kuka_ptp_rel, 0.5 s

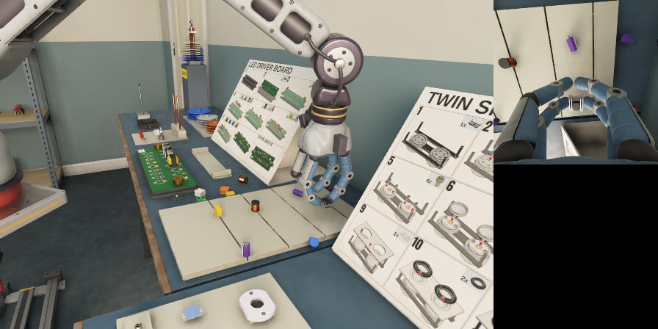R joints 71 49 77 7 55 -26, 541 -628 54, 9 4 -100, 65 -76 3, 1, tips 19 -11 144, 18 6 143, -18 18 147, -18 -17 147. Torso joints 361. Base. Camera -45 -692 339, 87 32 -37, 35 -94 0

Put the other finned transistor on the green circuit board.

PTP_REL {A1 11.24, A2 1.31, A3 3.48, A4 38.92, A5 5.27, A6 -16.16}
GRIP(1.1)
